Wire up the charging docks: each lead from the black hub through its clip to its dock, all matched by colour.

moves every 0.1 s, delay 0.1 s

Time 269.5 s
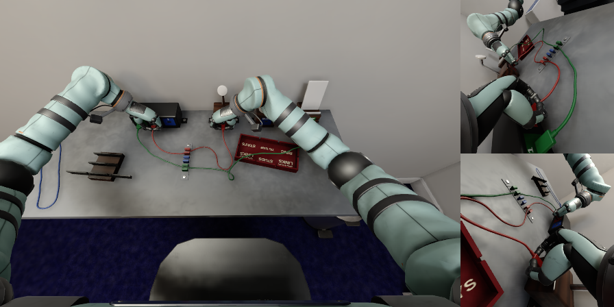C560 R495621347498599517400498501003t516526590i516546591m506538552e570592292 L436622346499600500400499505000t517468590i516457592m505463556e392578281 E500550

hold
R501499501501497499500 Lt500488493i502512492m500501501
R501499501502495499500
R501498502 Lt500487492i502513491
R501498502
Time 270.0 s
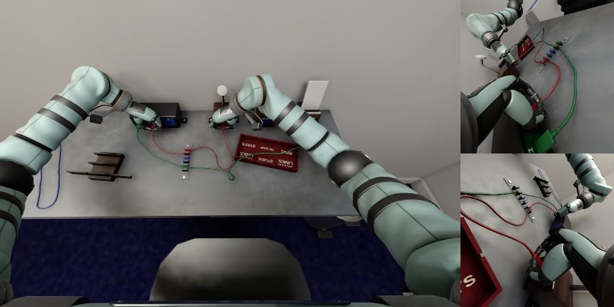C560 R495621348498598518400499497003t516526590i516546591m506538552e570591293 L436622346499600500400499505000t517468590i516457592m505463557e392578281 E500550

R501498503 Lt500485491i503514490
R501499503 Lm500499499
R501499503 Lt500486492i503513491m500499498
R501499503 Lt500489494i502510493
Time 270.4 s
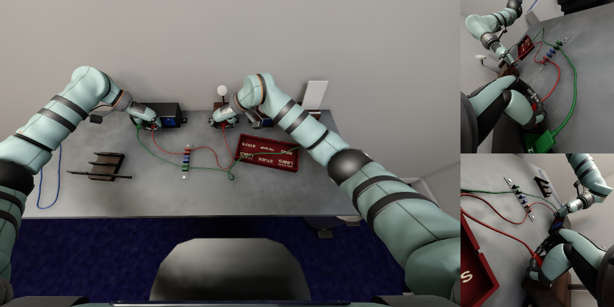C560 R495621349498598518400499497003t516526590i516546591m506538552e569590293 L436622346499600500400499505000t516468590i516457592m505463556e393578281 E500550

R501499503 Lt499492496i501508495
R502499503 Lt499496498i501505497
R502499503 Lt499495498m500500501
Li499506496m500501502
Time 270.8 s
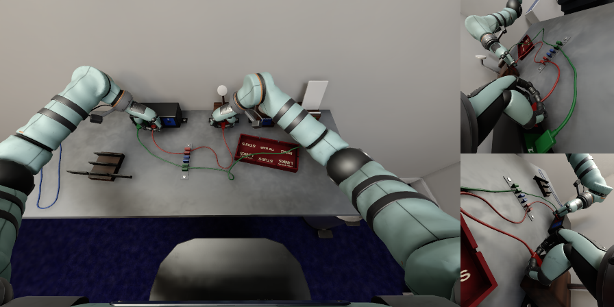C560 R495621350498598518400499497003t517526590i516546591m506538552e569590294 L436622346499600500400499505000t517469591i517456592m505463555e393578281 E500550

R501499500 Lt499493497i501507496
R501499498 Lt499493496m500500501
Lt499492496i501508495
hold
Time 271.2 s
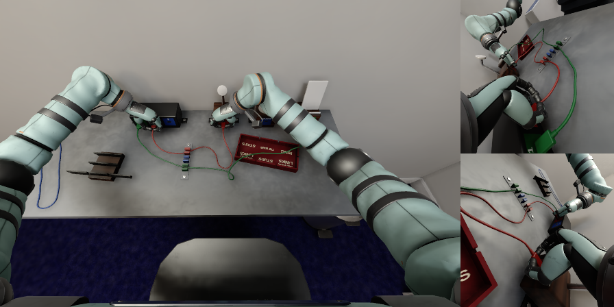C560 R495621349498598519400499497003t517526590i516546591m506538552e569590293 L436622346499600500400499505000t517469591i518456592m505463557e393578281 E500550

Lt499491495i499509494
Lt500490495
Rt499514493i502489493m500500501 Li501510494
R501499500t501521487i504482487 Lt500489494i501511493
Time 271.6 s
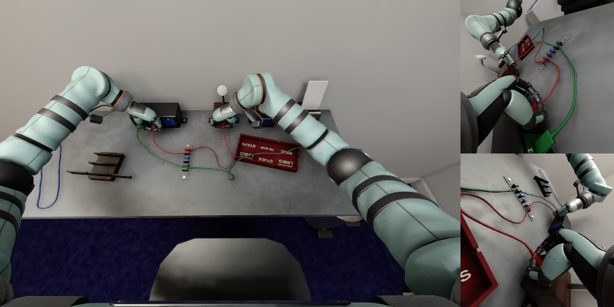C560 R495621349498598519400499497003t517527590i516546591m506538552e569590293 L436622346499600500400499505000t517468591i518456592m505463557e392578281 E500550

Rt502524484i505480484
R501499502t502524484i505478483 Lt500488493i502511492
R501499503 Lt500489494i502511493
R501498504
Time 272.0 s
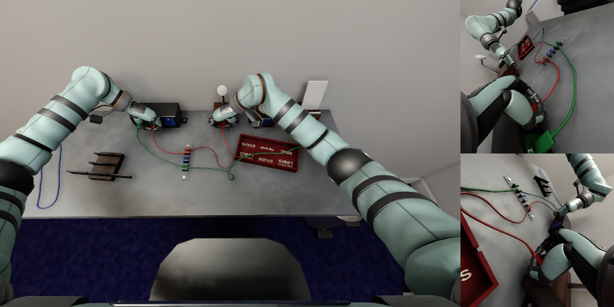C560 R495621350498598518400499497001t517528589i516546591m506538553e569590294 L436622346499600500400499505000t516468591i516456592m505463557e393578281 E500550

R501499505 Lt499492496i501508495
R501499505 Lt499495498i500505497m500500501
R502499505 Li500505497
R502499506
